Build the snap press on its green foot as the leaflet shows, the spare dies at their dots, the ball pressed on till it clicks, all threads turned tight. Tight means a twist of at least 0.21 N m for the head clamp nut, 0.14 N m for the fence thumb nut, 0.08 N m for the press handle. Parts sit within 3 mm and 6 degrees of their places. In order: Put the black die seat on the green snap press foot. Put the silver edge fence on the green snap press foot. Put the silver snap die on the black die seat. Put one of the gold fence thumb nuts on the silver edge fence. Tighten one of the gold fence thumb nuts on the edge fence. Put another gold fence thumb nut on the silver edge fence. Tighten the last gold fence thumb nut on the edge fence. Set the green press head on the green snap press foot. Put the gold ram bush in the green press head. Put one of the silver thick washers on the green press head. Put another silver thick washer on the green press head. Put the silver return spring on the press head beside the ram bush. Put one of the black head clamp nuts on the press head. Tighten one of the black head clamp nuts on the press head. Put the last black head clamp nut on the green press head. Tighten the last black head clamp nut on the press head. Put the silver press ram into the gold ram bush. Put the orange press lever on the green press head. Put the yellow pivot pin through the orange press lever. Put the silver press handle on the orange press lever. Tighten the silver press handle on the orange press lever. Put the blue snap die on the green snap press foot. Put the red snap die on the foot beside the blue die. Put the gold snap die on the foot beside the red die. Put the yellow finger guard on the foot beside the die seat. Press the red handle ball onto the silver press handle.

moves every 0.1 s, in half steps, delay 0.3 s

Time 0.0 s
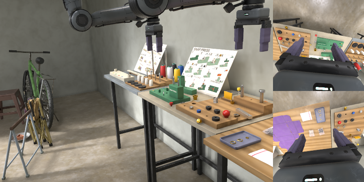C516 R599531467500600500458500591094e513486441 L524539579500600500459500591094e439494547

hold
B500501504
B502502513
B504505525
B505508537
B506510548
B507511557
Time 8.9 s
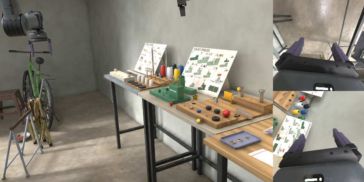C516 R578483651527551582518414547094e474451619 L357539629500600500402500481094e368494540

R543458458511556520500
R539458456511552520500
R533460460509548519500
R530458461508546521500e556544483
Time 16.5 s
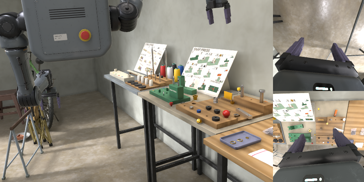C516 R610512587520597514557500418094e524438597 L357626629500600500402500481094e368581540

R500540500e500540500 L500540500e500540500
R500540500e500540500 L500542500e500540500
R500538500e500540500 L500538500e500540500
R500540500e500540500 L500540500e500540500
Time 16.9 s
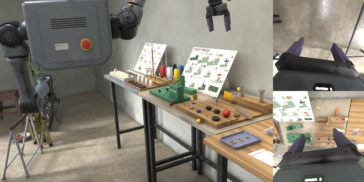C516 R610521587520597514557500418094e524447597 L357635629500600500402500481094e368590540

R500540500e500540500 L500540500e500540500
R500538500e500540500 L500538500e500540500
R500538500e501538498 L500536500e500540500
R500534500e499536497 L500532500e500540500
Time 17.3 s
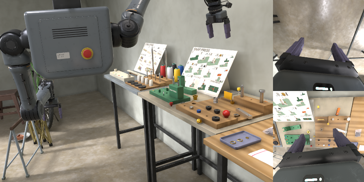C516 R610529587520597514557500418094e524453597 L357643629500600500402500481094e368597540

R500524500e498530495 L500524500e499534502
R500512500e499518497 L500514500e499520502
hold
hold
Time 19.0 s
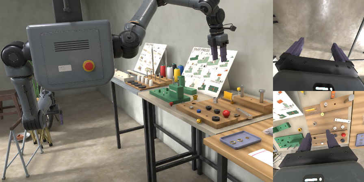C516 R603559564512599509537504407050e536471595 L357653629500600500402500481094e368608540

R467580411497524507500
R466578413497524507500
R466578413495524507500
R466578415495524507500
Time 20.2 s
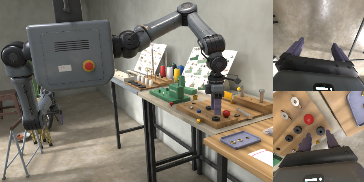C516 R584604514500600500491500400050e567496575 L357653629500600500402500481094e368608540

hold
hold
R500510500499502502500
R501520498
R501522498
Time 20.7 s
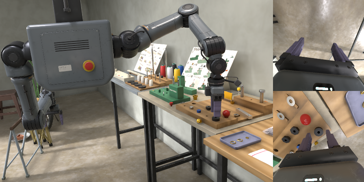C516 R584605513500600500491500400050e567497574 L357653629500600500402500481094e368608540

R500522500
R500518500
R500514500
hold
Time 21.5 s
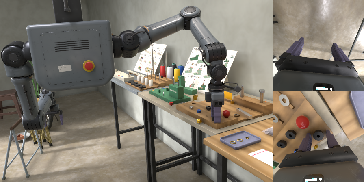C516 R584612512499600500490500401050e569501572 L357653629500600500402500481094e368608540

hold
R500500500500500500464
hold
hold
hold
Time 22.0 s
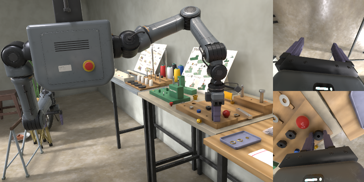C516 R584612512499600500490500401032e569501572 L357653629500600500402500481094e368608540

R500484500
R499468502
R495464515499496502500
R488468532501490503500
R477468562502482505500
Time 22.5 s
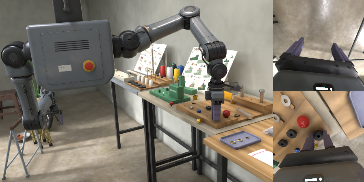C516 R584608513499600500490500401032e568499573 L357653629500600500402500481094e368608540

R467468588503476508500
R459470607503472508500e432438564
R454474613502470510500
R452476614502468510500
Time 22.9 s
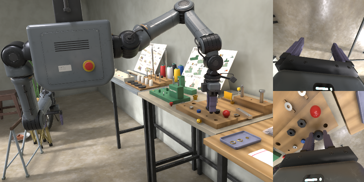C516 R579601526496600501503501400032e560489583 L357653629500600500402500481094e368608540

R452478614503466508500 L500500500
R450478613504466506500
R448478613504466506500
R448480613502466505500
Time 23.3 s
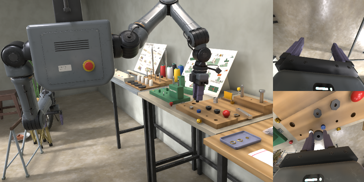C516 R568595551490599501527503404032e541478598 L357653629500600500402500481094e368608540

R446482612503466503500e396474533
R444482611504466502500e396474522
R445482609504466500500e394482517
R444484611503466497500e394490512
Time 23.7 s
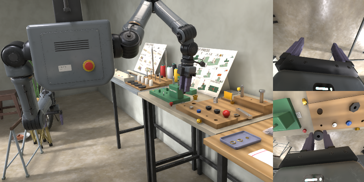C516 R556591576486599499552506415032e518472608 L357653629500600500402500481094e368608540

R444488611503466497500e400494508
R448496613504464495500e413502508
R458506615505464493500e428514510
R478524613504464491500e454530519
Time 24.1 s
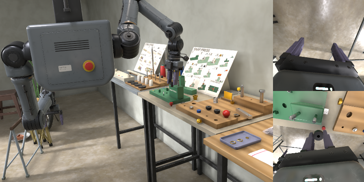C516 R544588601488599498573507432032e494470611 L357653629500600500402500481094e368608540

R498544604505466489500
R517560584504472491500
R530568561503478493500
R526560536502486495500
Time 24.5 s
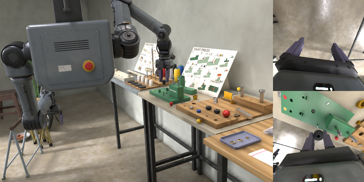C516 R538593626496600498589503454032e483476616 L357653629500600500402500481094e368608540

R518544514502494496500
R509526504
R506510501
hold
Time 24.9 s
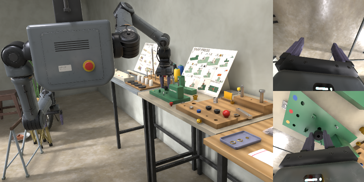C516 R542606635500600498594500465032e486488623 L357653629500600500402500481094e368608540

R503500499
hold
hold
R500502500
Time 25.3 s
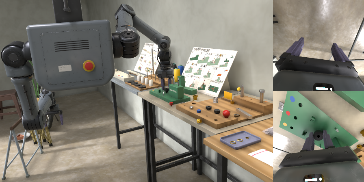C516 R543608635500600499594500465032e487489623 L357653629500600500402500481094e368608540

R502506501
R504510500
R503510499503500499500
R502510501
R502512501
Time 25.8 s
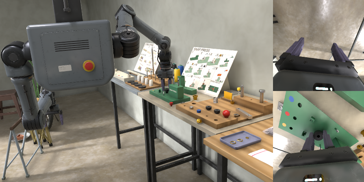C516 R543609635500600499594500465032e488490624 L357653629500600500402500481094e368608540

R502510501
R502508501
R502506501
hold
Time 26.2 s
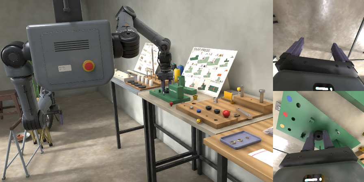C516 R543611635500600500594500465031e488492625 L357653629500600500402500481094e368608540

hold
R500500500500500500500
hold
hold
hold
R500500500500500500513
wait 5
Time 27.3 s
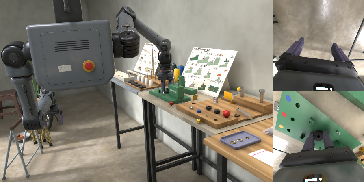C516 R543612635500600499594500465031e488492625 L357653629500600500402500481094e368608540

R500498500
R500486500
R503472499500498500490
R514462498502496501500
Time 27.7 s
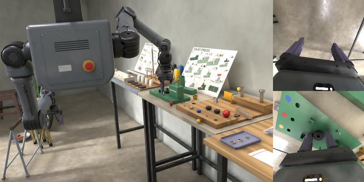C516 R543612635500600499594500465044e488492625 L357653629500600500402500481094e368608540

R529454493504496502500
R552442481505492504500
R571434468504488506500
R581438451504486506500
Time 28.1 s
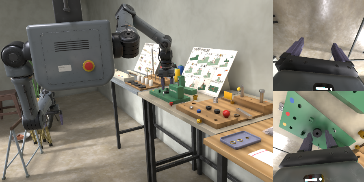C516 R546604635499600501594501467043e489487622 L357653629500600500402500481094e368608540

R583450432505486504500e574474476
R582470418503486503500e580486478
R580490409501486503500e582502482
R577506405502486501500
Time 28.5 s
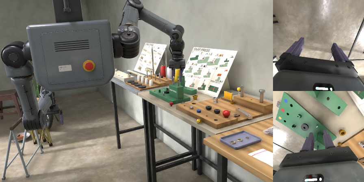C516 R563590624495600504597505477034e503480618 L357653630500600500402500481094e368608540

R574514402503486499500
R571520398501488498500
R569524399499488497500
R569526399499488497500
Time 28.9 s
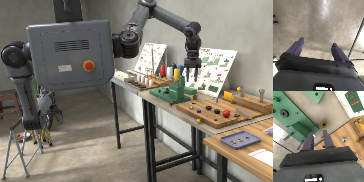C516 R581590603494600505599507488034e522483614 L357653629500600500402500481094e368608540

R569526399497488497500
R567526398497488497500
R565528398497490497500e577534445
R564530395498490495500
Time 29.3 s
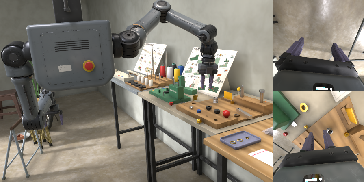C516 R595595583495600504600505496034e537489609 L357653629500600500402500481094e368608540

R561528396498488495500
R559528401498488495500
R553528410498490495500
R540522430497492497500
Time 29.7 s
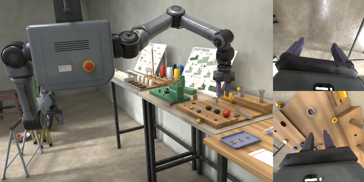C516 R611602557497600502600502506034e558500594 L357653629500600500402500481094e368608540

R528516451499494497500
R516510474
R507504490
hold
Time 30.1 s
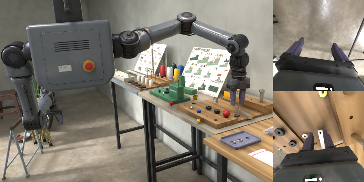C516 R620607541500600500599500513034e567508582 L357653629500600500402500481094e368608540

R500500500
hold
hold
R499510502498500499500
R499518502
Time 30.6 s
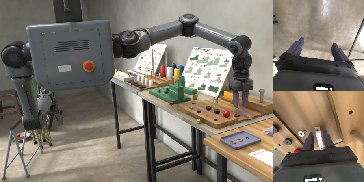C516 R621608539500600501599500513034e568509581 L357653629500600500402500481094e368608540

R497522501
R497524501
R500520500
R502512501
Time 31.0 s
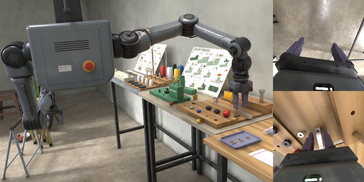C516 R621611540500600500599500513034e568509581 L357653629500600500402500481094e368608540

R500506500
hold
hold
R502500501500500500466
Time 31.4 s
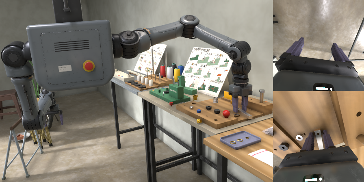C516 R621614540500600500599500513034e568510580 L357653629500600500402500481094e368608540

hold
R500500500
hold
hold
hold
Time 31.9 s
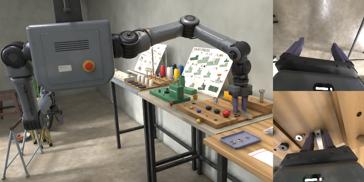C516 R621614540500600500599500513028e568511580 L357653629500600500402500481094e368608540

hold
hold
R499488502500502500500
R495474507499504502500
R485464524498508504500
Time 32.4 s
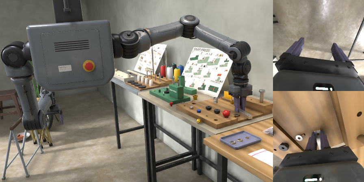C516 R621614540500600500599500513017e568510580 L357653629500600500402500481094e368608540

R472456544498516504500
R458450565496524505500
R447450579495528507500
R440452587497532507500
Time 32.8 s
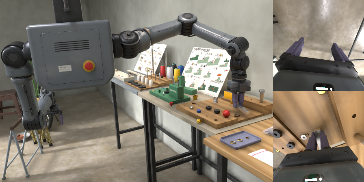C516 R617607545499600499600501506017e564505586 L357653629500600500402500481094e368608540

R437454588497532507500
R436456590498532505500e429446547
R435456592498532505500e426444539
R435458592498532505500e424448532
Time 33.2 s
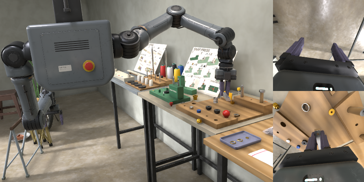C516 R606597561495600497599505485017e554497597 L357653629500600500402500481094e368608540

R436460590498532505500
R434460589497532503500
R433460591497532503500
R433464591497532503500
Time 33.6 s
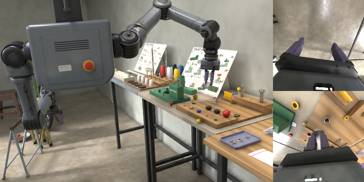C516 R590587584490599497591508458017e533483607 L357653629500600500402500481094e368608540

R433466591497532501500
R431472592498534499500
R431480592498534499500e434470495
R435496587499534497500
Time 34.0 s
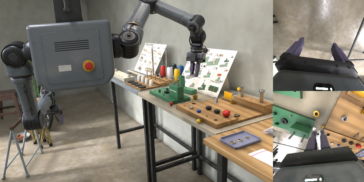C516 R575578604489599498577507437017e515474610 L357653629500600500402500481094e368608540

R445516580500534496500
R457550566499532493500
R470576552500528491500
R484588530500522489500
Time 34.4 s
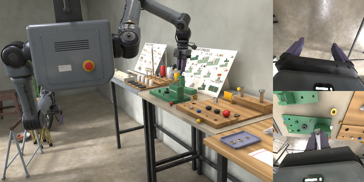C516 R561578624490600499558505419017e502470611 L357653629500600500402500481094e368608540

R497588512500514489500
R503570499501508494500
R505546493500504496500
R504524495e509510504
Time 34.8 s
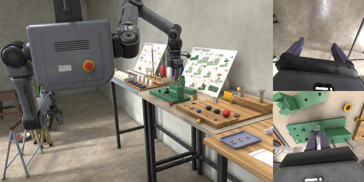C516 R556594631497600500544501410017e499478617 L357653629500600500402500481094e368608540

R501510498e509502500
R502502501
hold
R500500500
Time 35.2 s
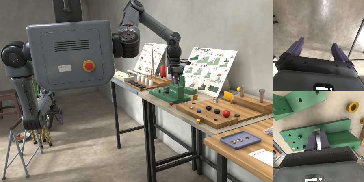C516 R557603630500600500542500409017e500484621 L357653629500600500402500481094e368608540

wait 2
R498500499
R495504498
R492506499
R492508499
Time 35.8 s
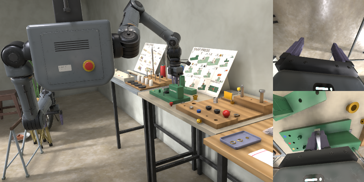C516 R557603631500600500542500409017e500484621 L357653629500600500402500481094e368608540

R496510498
R498510499
R500510500
R500510500
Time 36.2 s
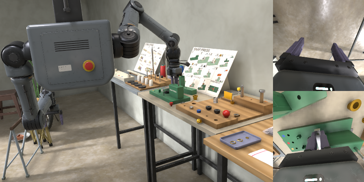C516 R555605630500600500542500409017e499485621 L357653629500600500402500481094e368608540

R500510500
R500510500
R500512500
R500512500
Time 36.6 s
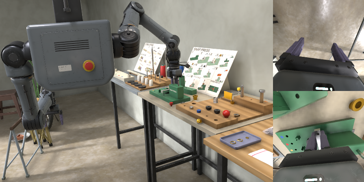C516 R555607630500600500542500409017e500487622 L357653629500600500402500481094e368608540

R500510500
R500510500
R502510501
R502510501
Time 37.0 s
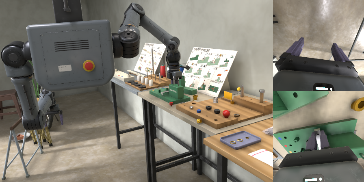C516 R555610630500600500542500409017e501489623 L357653629500600500402500481094e368608540

R500506500
hold
R500500500
hold
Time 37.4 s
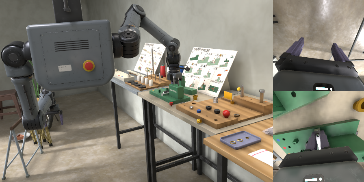C516 R555612630500600500542500409017e501490624 L357653629500600500402500481094e368608540

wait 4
R500500500500502500510
R500500500500502500505
hold
hold
R500492500
R500476500
